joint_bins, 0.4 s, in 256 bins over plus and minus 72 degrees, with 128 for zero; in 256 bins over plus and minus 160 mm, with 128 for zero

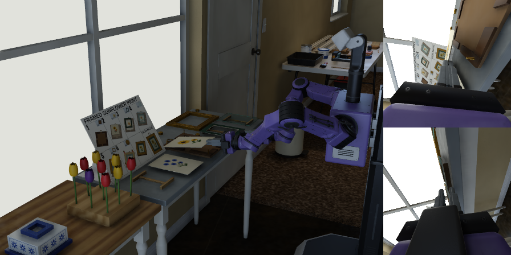R joints 98 29 55 121 -37 114 -6, 554 -100 21, 98 -10 -15, -15 2 -99, 14. L joints 133 45 24 118 -26 57 31, 640 243 86, 98 -10 -17, -17 1 -99, 1. Torso joints 570. Base. Camera -39 2163 881, 35 -87 -34, -93 -37 0

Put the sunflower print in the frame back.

128 128 128 128 128 128 128 38 119 106 140 123 142 141 123 0 128 128 128 128
